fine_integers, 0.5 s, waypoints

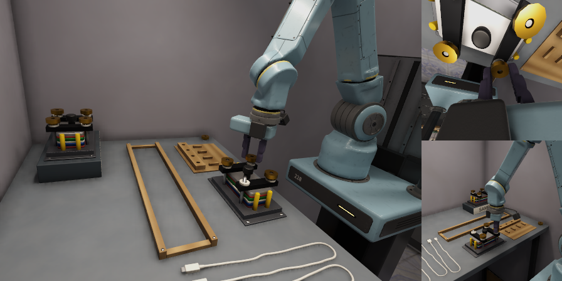R 418 20 89, 0 0 -100, 56 -83 0, 27. Camera 769 461 318, -42 -84 -34, -91 41 11
41797,1976,8860,-30055,-9117,-2,2699

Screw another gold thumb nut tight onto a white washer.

43378,2019,8848,-30078,9034,0,1803
